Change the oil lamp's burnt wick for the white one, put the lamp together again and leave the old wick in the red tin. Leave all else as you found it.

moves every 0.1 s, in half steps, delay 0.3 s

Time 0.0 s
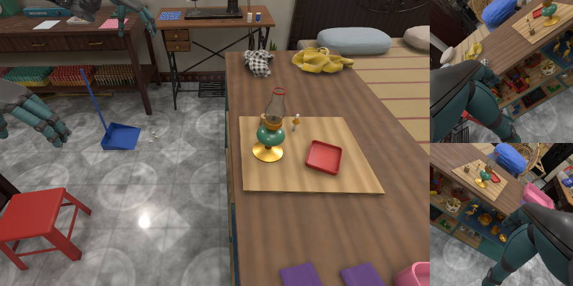C545 R413572332500600500600500498096t515488623i521606624m504606625r487607622e307552303 L427577470500600499400500502096t515512623i521394624m504394625r487393622e356570537

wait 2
Li501500500r500511501
Li502500500m501500500r500542494
Lm502500500r502564467
Li502500500r503553447
hold
Lr501503475
Lr500500492
Lr500499496
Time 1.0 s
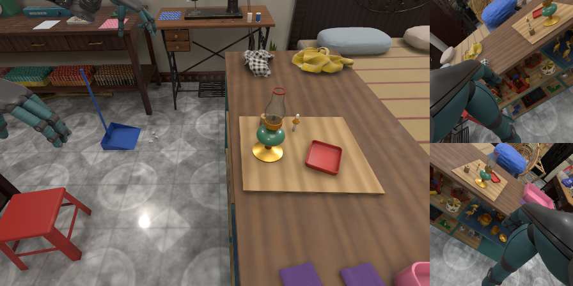C545 R413572332500600500600500498096t515488623i521606624m504606625r487607622e307552303 L427577470500600499400500502096t515512623i523395624m506394625r490460582e356570537

Lr500500498 B502500497
B508500489
B517500477
B526501466
B535502455
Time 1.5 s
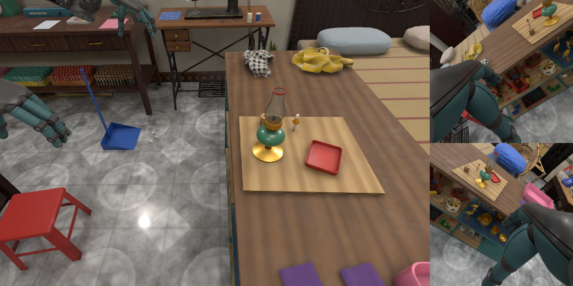C545 R412572331500600500600500498096t515488623i521606624m504606625r487607622e307552303 L427577469500600499400500503096t515512623i524395624m506394625r490460566e359570536

B542503446
B549505438
B554508432
B558512426
B560516423
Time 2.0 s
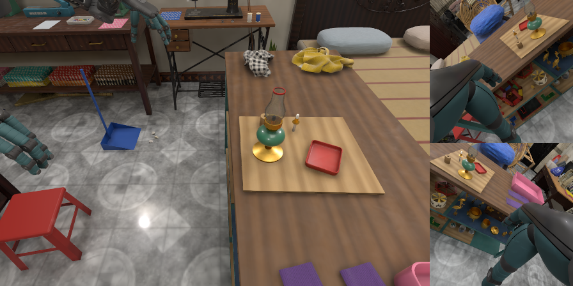C545 R411572314500600501598500482096t515488623i521606624m504606625r487607622e302552303 L448577448500600500402500518096t515512623i524395624m506394625r490460566e394570523

B561519421
B560523421
B557526422
B552528426
B546528431
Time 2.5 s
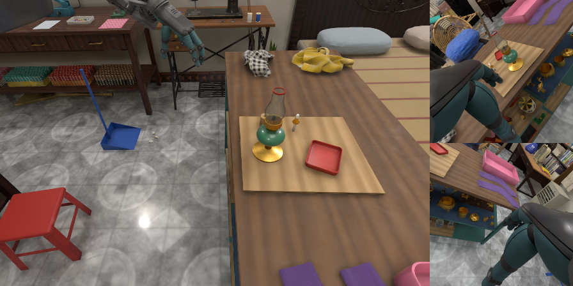C545 R405572290500600501589500455096t515488623i521606624m504606625r487607622e297552312 L477577409499600500411500545096t515512623i524395624m506394625r490460566e448570497

B540527438
B534526445
B527523454
B520518465
B513512476
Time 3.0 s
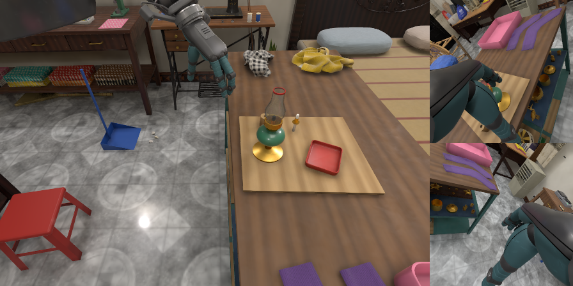C545 R394572279500600500575500434096t515488623i521606624m504606625r487607622e295552328 L495577375499600500425500567096t515512623i524395624m506394625r490460566e487570470

B506506487
hold
hold
hold
hold
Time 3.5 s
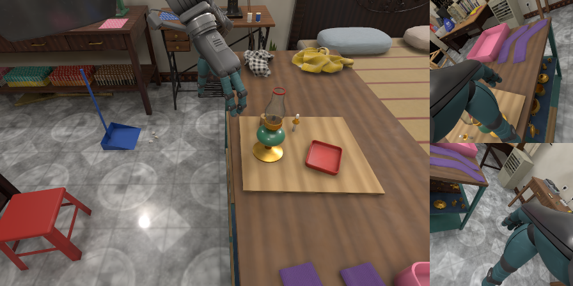C545 R389572278500600500568500426096t515488623i521606624m504606625r487607622e295552334 L498577363499600500432500574096t515512623i524395624m506394625r490460566e498570461

hold
hold
R514504510 L505500502500502500500t500495501i500507501m500506500
R533508520501500497500 L511498502500504500500t500488501i500515501m500512500
R556514535503500497500 L515496505500504500500t500488501i500514501m500512500
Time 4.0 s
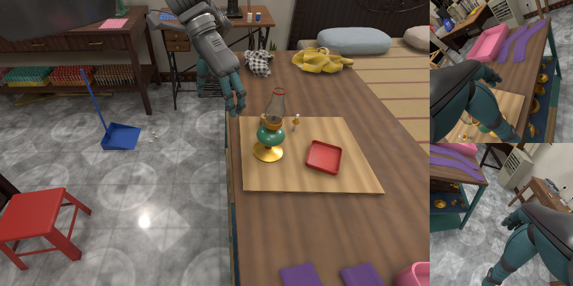C545 R388572278500600500568500427096t515488623i521606624m504606625r487607622e295552334 L498577363499600500432500574096t515512623i524395624m506394625r490460566e497570461

R572518546506500493500 L514496503500504500500t500487500i500511500m500512500
R583520552507502491500 L514496503500506500500t500488500i500511500m500512500
R589522555509502490500 L517496506500506500500t500489500i500504500m500512500
R591524556511500490500 L524496508500508500500t500487500i500505500m500506500r500500499
R591524556512500487500 L529496509500510500500t500496500m500504500r500500499
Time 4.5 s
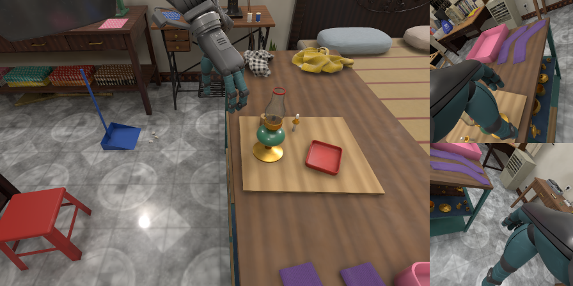C545 R402575286504600503568500427096t515488623i521606624m504606625r487607622e303556330 L501576364499600500435500576072t515497624i524411626m506409625r490460566e499569463

R589522555513500484500 L529494510500512500500t500488499i499507499m500506499
R589522555515500482500 L529494510500512500500t502475495i499515498m500514497r500500497
R589524555516502479500 L531494510500512500500t500503500i501500500m501500500r500500501
R589524555518502479500 L533494509500512500500i501496501
R586526553521500477500 L534494511500512500500m500492502
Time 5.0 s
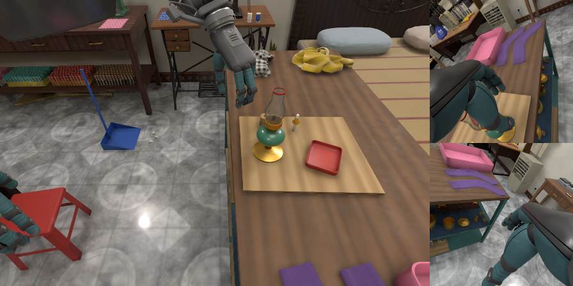C545 R426581302515598514567500426096t515488623i521606624m504606625r487607622e321569330 L508575366499600500442500581046t515482624i523421625m506421625r490460565e501567467

R586526553523500475500 L534492511500512500500i500497500
R586526553524502472500 L534492511500512500500
R586526553524502472500 L534494511500514500500
R587526555524502472500 L534494511500512500500
R588526553522502473500 L534494511500512500500
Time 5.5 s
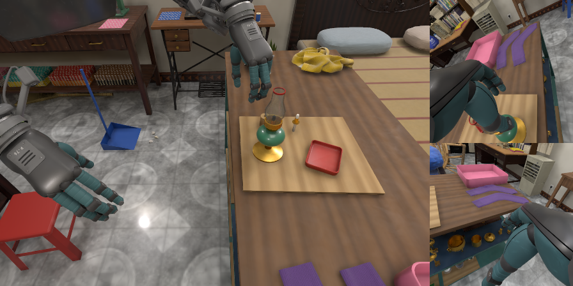C545 R451587317535588532567500426096t515488623i521606624m504606625r487607622e336581338 L517573369500600500452499588053t515487624i524419626m506419626r490460566e503564472

R589526555521502475500 L532494512500512500500
R589526555519502478500 L534494511498512501500
R589528555518502479500 L533494509500512500500
R589528555515502482500 L531494508500512500500
R589526556513502484500e554500518 L526494507499508498500
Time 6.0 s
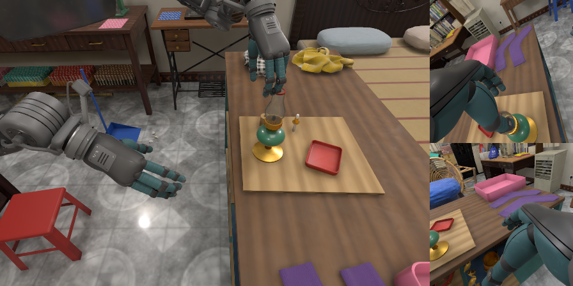C545 R475593333555569548566500425096t515488623i521606624m504606625r487607622e350590351 L526572372500600500462500593054t515488624i524419625m506419626r490460566e505561475

R589524556512502485500e550484490 L522494507499506498500
R588526553510500488500e554478484 L517496506500506500500
R588526553509500490500e567484507 L517498504
R587526555508502493500e574488532 L517498506500504500500
R582524555504502494500e572486539 L515496505500504500500
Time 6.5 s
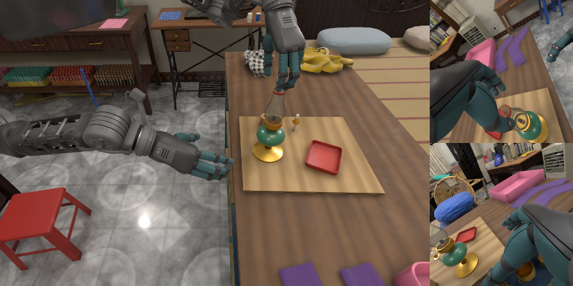C545 R500600349565552555565500424096t515488623i521606624m504606625r487607622e365589354 L533570374500600500471500596054t515488624i524419625m506419626r490460566e506559476

R567520543502502495500e560482525 L510498503
R547518529e542482510 L502500499
R522510513e522490502
Re507496502
hold
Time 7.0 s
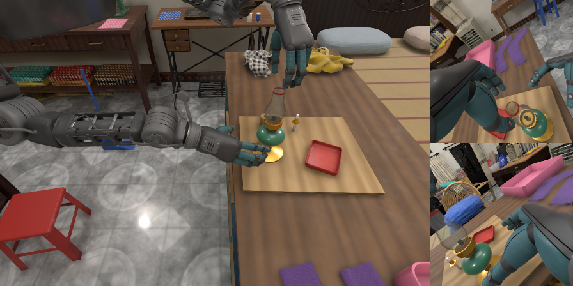C545 R520605362568546558565500424096t515488623i521606624m504606625r487607622e380586360 L537570375500600500473500596054t515488624i524419625m506419626r490460566e507558476

hold
R516506513t500505501i500495501m500495500r500495500 L500512500t500494500i500505500m500505500
R532514529e534484505 L500526500
R550526543i500493501m500495500r500495500e551468505 L501540502t500494500i500505500m500505500
R557532545t500506500i500494500m500495500r500495500e566458516 L500546500t500496500i500505500m500505500
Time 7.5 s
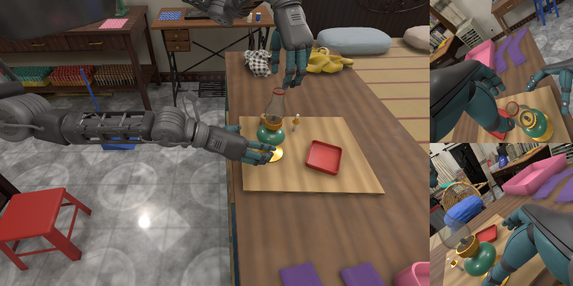C545 R523606364568546558565500424096t515488623i521606624m504606625r487607622e384584362 L536570375500600500473500596054t515488624i524419625m506419626r490460566e506558476

R552530543t500506500i500495500m500495500r500495500e563458526 L500540500t500496500i500505500m500505500
R538524533t500506500i500496500m500495500r500495500e550466524 L500532500i500505500m500505500
R519514516t500506500i500495500m500495500r500495500 L500518500t500496500i500505500m500505500
Rt500506500i500495500m500495500r500495500 Lt500496500i500505500m500505500
Rt500501500i500495500m500495500r500495500 Lt500496500i500505500m500506500
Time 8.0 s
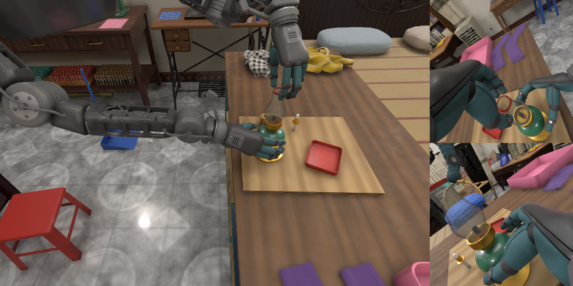C545 R536614375568545558565500424084t515498624i521595625m504598625r488598622e399574366 L536580375500600500473500596037t515480624i524427625m506427626r490460566e504562478

R501500497i500501500m500495500r500495500 Lt500496500i500505500m500506500
Rm500495500r500495500 Lt500496500i500505500m500506500
Ri500501500m500495500r500495500 Lt499500500i500506500m500501500
Rt500505501i500498500m500499500 Lt500496499i499502499m500502499r500500499
Rt500510501i500496500 Lt500491498i499502499m500503498r500500497
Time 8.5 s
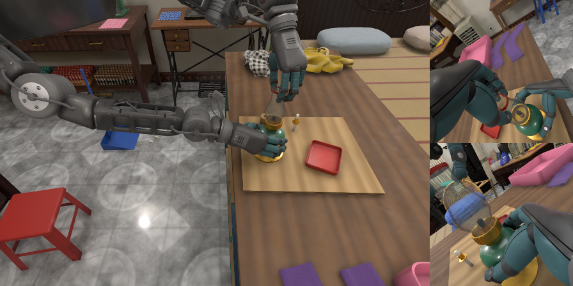C545 R537615376568545558565500424078t515499624i521592625m504591625r488590622e400573367 L536581375500600500473500596026t515476625i524434626m506435626r490460566e504562479

Rt500515501i500493501m500498500 L500498500500502500500t501489498
Rt500515501m500497500 L500484500t501491498i499503499r500500497
Rm500496500 L499468498500502500500t501491498i499505499m500505498r500500497
Rm500495500 L501452497500506500500
Ri499494500 L502446495500508500500r500500497
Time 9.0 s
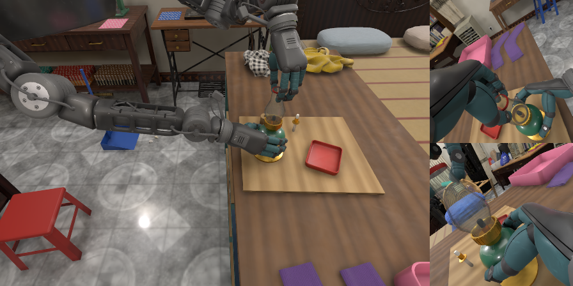C545 R537615376568546558565500424075t515500624i521591625m504591625r488586622e400573367 L536581375500600500474500596024t515475624i524435626m506436625r490460564e504562479

L511446483500512500500r500500497
L520458467500514500500t501491498
L532488448500518500500t501490498r500499497
L540524436500520500500i499506498m500506498
L540552434500522500500t501489497
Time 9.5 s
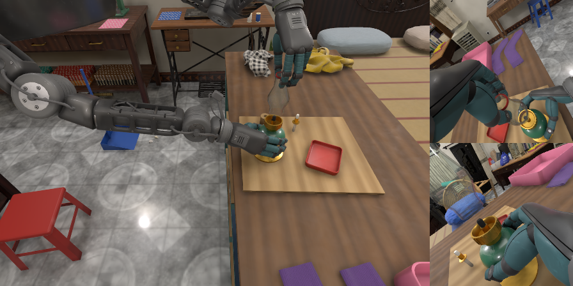C545 R537615376568545558565500424075t515501625i521590626m504590626r488586622e400574367 L538569373500600500481500598024t515474624i524435626m506436625r490460559e507557471

L536570442500522500500t501488497r500499499
L531584452499520498500
L526590461499516498500r500499499
L520594469499514498500r500499499
L515594477499512498500
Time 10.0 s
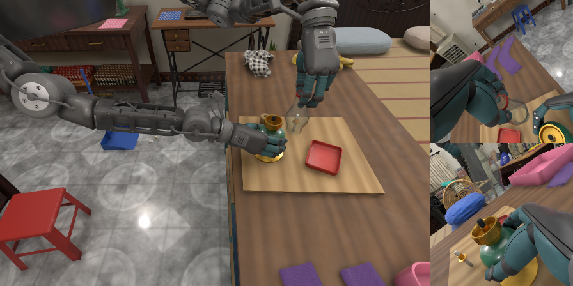C545 R537615376568545558565500424075t515501625i521590626m504590626r488586622e400574367 L547580357499600501500499600023t515474624i523435625m506436625r490458557e506554453

L508586486499508498500
L504572494500504500500
L503550497500502500500
L502530499
L500514500
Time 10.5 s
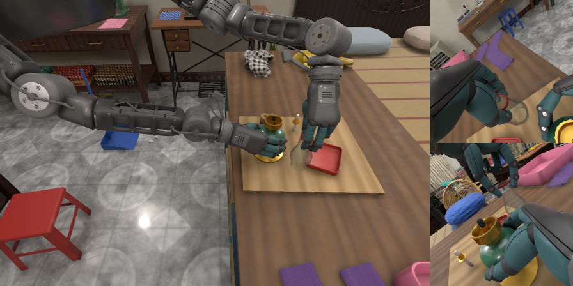C545 R537615376568545558565500424074t515501625i521590626m504590626r488586622e400574367 L551604351500600500511500599023t515474624i523435625m506436625r490457555e501555443

hold
hold
hold
hold
Rt501525499i500487500m500492499 L502498499t500494499i500503499m500503499
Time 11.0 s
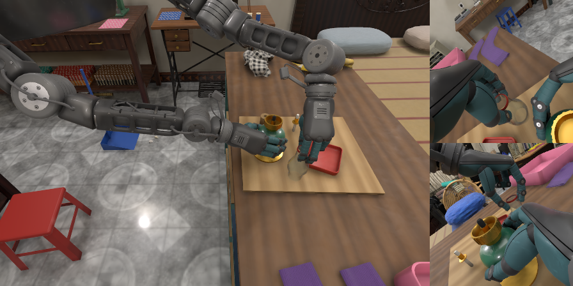C545 R537615376568546558565500424074t515501625i521590626m504590626r488586622e400573367 L551610351500600500512500599023t515474624i523435625m506436625r490457555e500556442

Rt502541494i499478498m501488498 L502496499t500499500i500501500m500501500
Rt503550490i499473497m501485497 L499494498t500502500i500498500m500498500
Ri499473497m501485498 L499490498t500504500i500496500m500496500
Rt503549490i499471497m501483498r500498500 L500480500t500510500i500488500m500487500r500501503
Rt503548490 L500466500t500518500i500480500m500479500r500502506
Ri498470497 L499454503t500513500i500484500m500483500r500503507
L496452506500502500500m500491500r500502506
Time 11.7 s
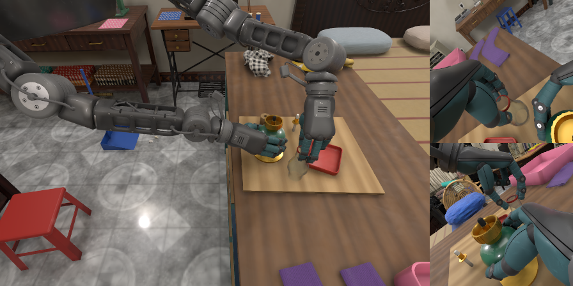C545 R537615376568545558565500424072t515504625i522591625m504590625r488586622e400574367 L551608351500600501512499599030t515477624i524432625m506433626r490457555e500556442

L493464511500510500500r500500505
L492478514500520500500
L489484517500528500500
L488486519500534500500r500500501
L486488525501536502500
